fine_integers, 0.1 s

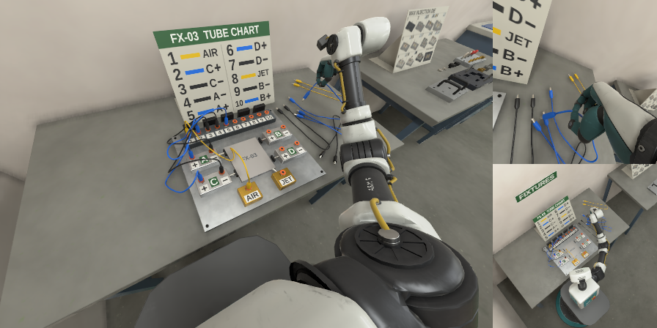R 549 -588 139, 0 0 -100, 90 -44 0, 0, tips 18 40 106, 20 49 107, 7 44 63, -10 43 56, -22 42 51. Base. Head -27 48. Camera 142 -41 487, 46 -30 -84, -45 -89 7
54948,-58845,13913,26688,16557,20,0,1832,4049,10586,1961,4889,10679,689,4448,6296,-998,4321,5596,-2182,4176,5111,0,0,0,-4687,8382

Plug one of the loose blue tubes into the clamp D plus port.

55174,-59408,13874,26968,16112,20,31,2109,6110,9041,2477,2906,9089,686,4430,6358,-1013,4279,5534,-2122,4105,5136,-1,0,1,-4686,8382
